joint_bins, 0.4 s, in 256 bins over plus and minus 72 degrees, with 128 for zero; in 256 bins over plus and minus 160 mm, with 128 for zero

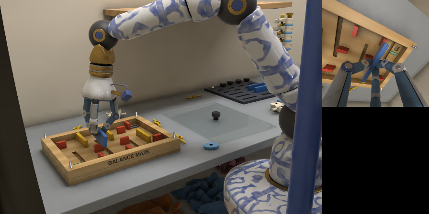R joints -56 26 -5 83 8 64 -36, 369 433 88, 2 17 -99, 10 98 17, 5, tips 0 -16 146, 7 4 144, -6 4 145. Torso joints 374. Base. Camera -449 739 433, 81 -50 -32, -54 -84 -3

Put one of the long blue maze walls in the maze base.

126 136 133 120 128 123 124 2 128 129 128 129 128 129 128 128 128 128 128 128 128
